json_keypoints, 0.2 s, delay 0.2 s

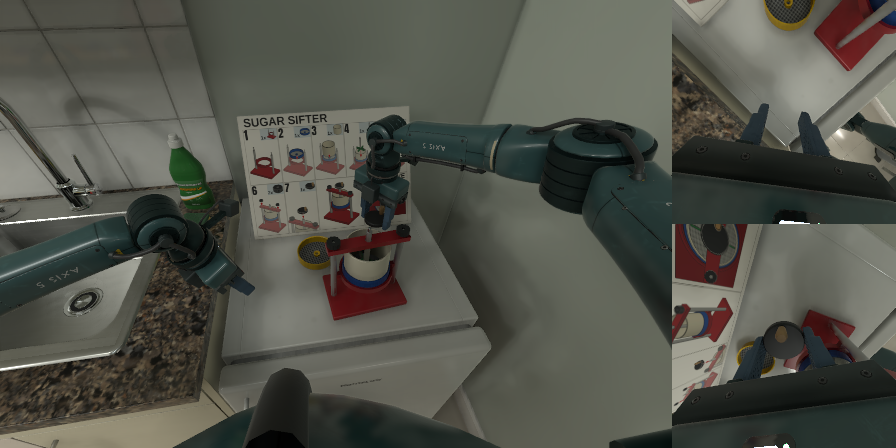R 594 -179 978, 1 0 -100, -78 -62 -1, 52. L 462 121 974, 20 -28 -94, -81 -59 0, 42. Base. Head -8 43. Camera 111 -12 1427, 72 -11 -68, -15 -99 0
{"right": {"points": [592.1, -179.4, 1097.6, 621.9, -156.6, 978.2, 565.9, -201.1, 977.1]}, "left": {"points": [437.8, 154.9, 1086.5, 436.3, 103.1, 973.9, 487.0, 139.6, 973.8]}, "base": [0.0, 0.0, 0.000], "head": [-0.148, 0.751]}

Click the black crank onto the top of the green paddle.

{"right": {"points": [554.0, -164.6, 1177.8, 582.8, -151.5, 1058.0, 526.6, -176.8, 1057.7]}, "left": {"points": [437.8, 154.6, 1086.6, 436.4, 102.8, 974.0, 487.0, 139.4, 973.8]}, "base": [-0.1, 0.1, 0.000]}
